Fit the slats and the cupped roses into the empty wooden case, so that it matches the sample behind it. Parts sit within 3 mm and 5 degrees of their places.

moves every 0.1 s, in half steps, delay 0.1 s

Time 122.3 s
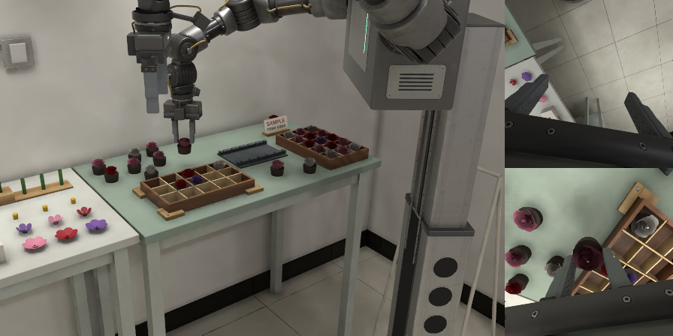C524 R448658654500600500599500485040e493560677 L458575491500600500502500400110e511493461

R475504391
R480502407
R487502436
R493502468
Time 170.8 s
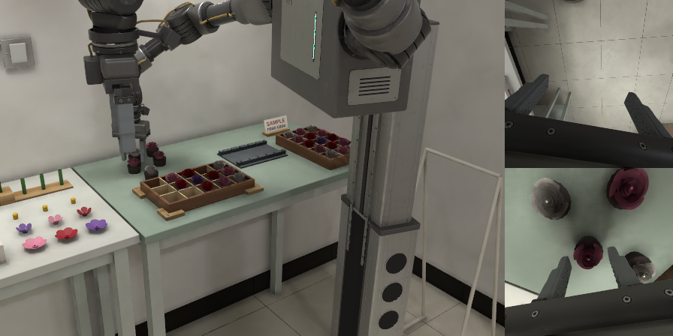C524 R405676658500600500599500484054e450569677 L452575446500600500533500406110e512493434

R501502501
R500500500500500500497
R500500500
R499500499500500500497
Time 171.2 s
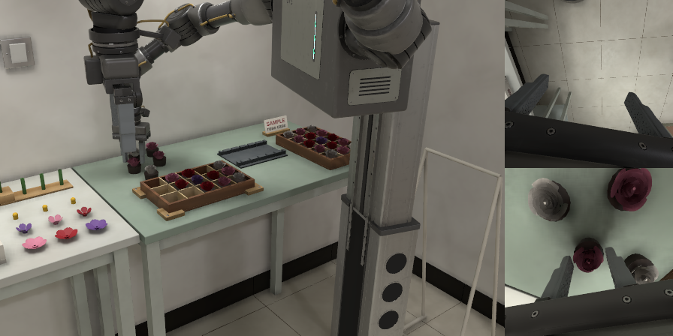C524 R405677659500600500599500484048e450570677 L452575446500600500533500406110e512493434

hold
R500500497500500500497
R501500499
R501500499500500500497
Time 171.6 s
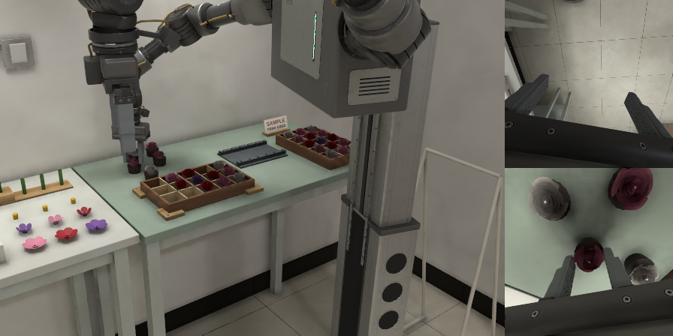C524 R405677658500600500599500484042e450570677 L452575446500600500533500406110e512493434

hold
R500480500
R500446500
R506414491
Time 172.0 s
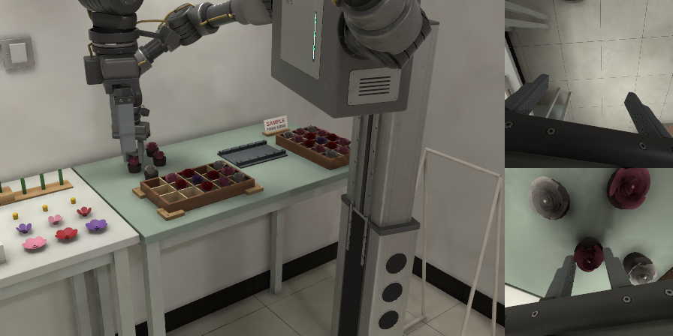C524 R405675658500600500599500484040e450570677 L452575446500600500533500406110e512493434

R518400473
R536416446
R552450419
R563484402e490496490
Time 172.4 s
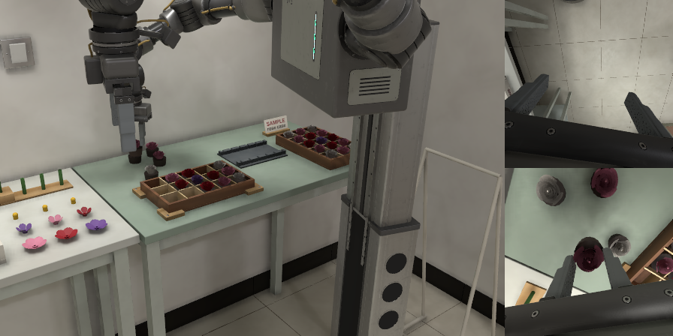C524 R410658652500600500599500484040e453561683 L452575446500600500533500406110e512493434

R566500393
R567504395 L497500500
R569506393
R570506395
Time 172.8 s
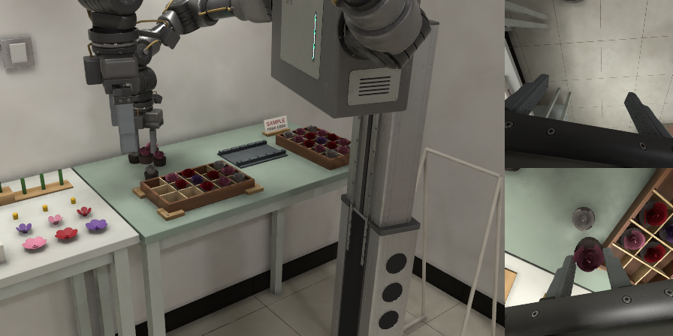C524 R422658631500600500599500484040e450562680 L452575446500600500533500406110e512493434

R569504393e460520435
R562504403e457508430
R552502416e457496430
R535502442e468494446 L501500499
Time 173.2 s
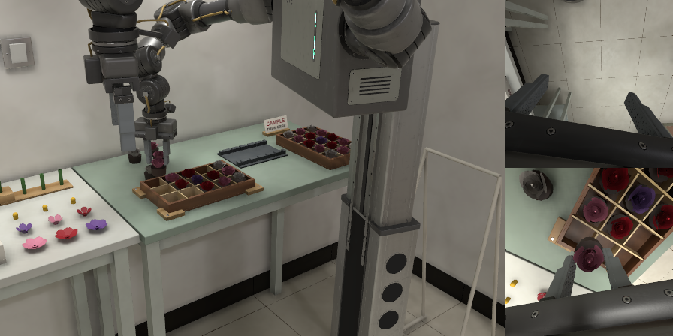C524 R434659612500600500599500484040e443566668 L452575446500600500533500406110e512493434

R518500470e483494472
R506500494500500500500
hold
R500500503
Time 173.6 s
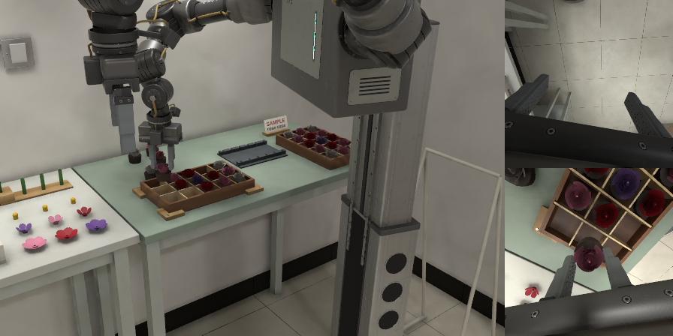C524 R438659606500600500599500484040e438565661 L452575446500600500533500406110e512493434

R500504500
R499524499 L500502497
R500546500
R501560501
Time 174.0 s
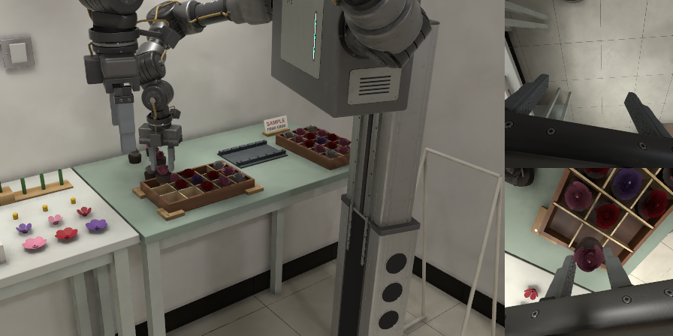C524 R438662606500600500599500484040e439566661 L452575446500600500533500406110e512493434

R501564501
R500556500
R501542501
R500524500 L500500500
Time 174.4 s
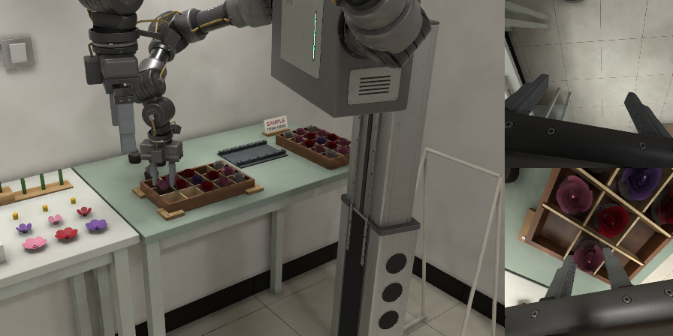C524 R438672606500600500599500484040e440574659 L452575446500600500533500406110e512493433

R501512501500500500508
hold
hold
R500500500
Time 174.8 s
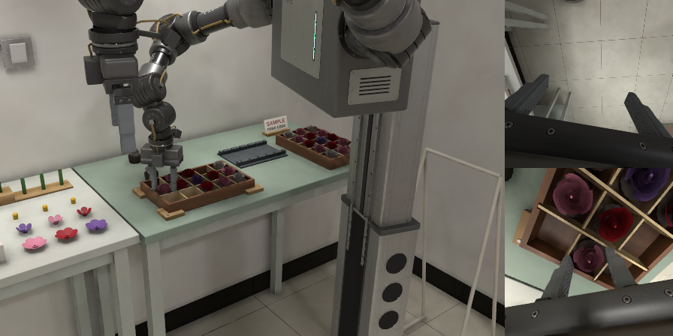C524 R438676606500600500599500484048e441576659 L452575446500600500533500406110e512493434

R499500499
hold
hold
hold
R501468501
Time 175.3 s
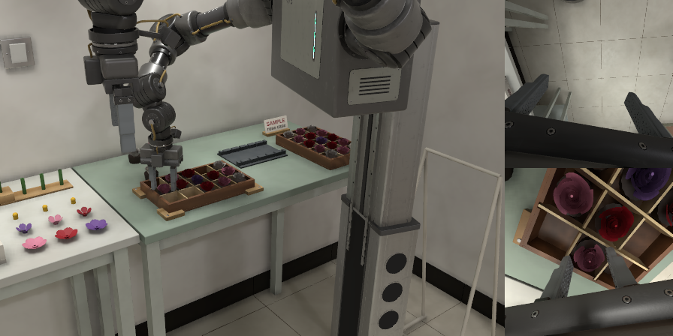C524 R438676606500600500599500484048e441576659 L452575446500600500533500406110e512493434

R499438507500500500510
R485422530499506501500
R472434557500514500500e512444554
R458462582500522500500
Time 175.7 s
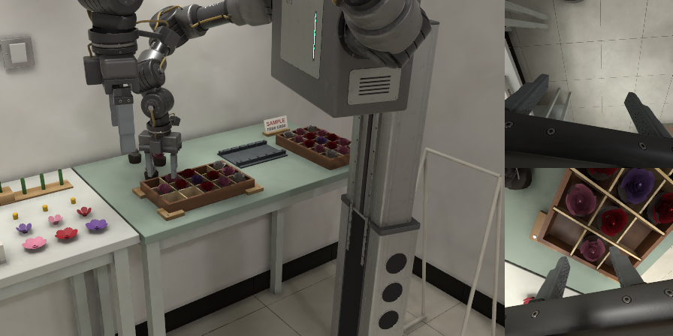C524 R436665610500600500598500482058e441570663 L452575446500600500533500406110e512493434

R453490597501526499500
R450506602500526500500
R450510602500526500500
R450510602500526500500
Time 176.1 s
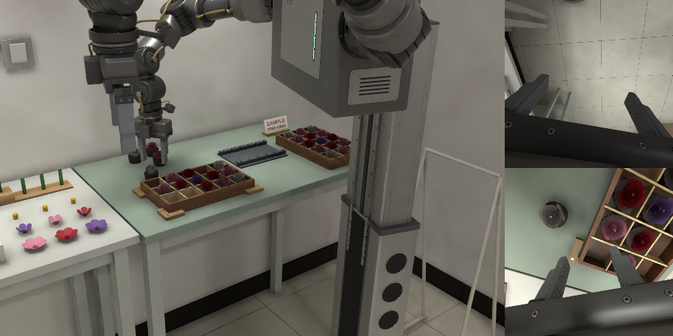C524 R427662628500600500594500466058e447563675 L452575446500600500533500406110e512493434

R448508601500528500500
R448506601500526500500
R450508602501526501500e516486521
R448508604501526501500
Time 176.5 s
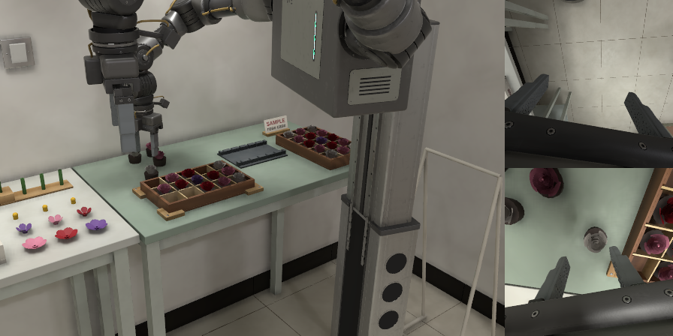C524 R417664648501600500586499450058e453561683 L452575446500600500533500406110e512493433

R447508602501528501500
R447508602500528500500
R451508598500526500500
R458506585501522501500
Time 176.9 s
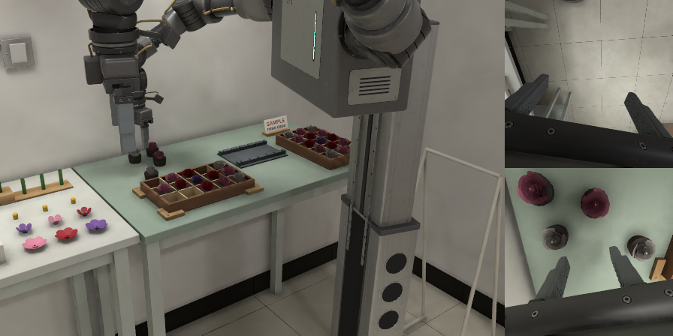C524 R407666668501600500576499435058e454561685 L452575446500600500533500406110e512493434

R468506564501516501500
R480502537501510501500 L501500499
R492500514
hold
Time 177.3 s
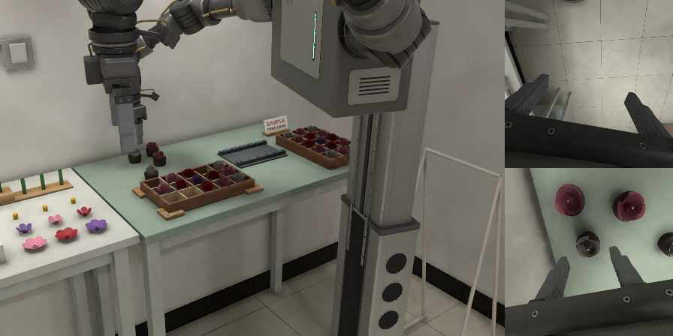C524 R402667679500600500569500427058e453563683 L452575446500600500533500406110e512493434

hold
hold
hold
R499522499500500500497
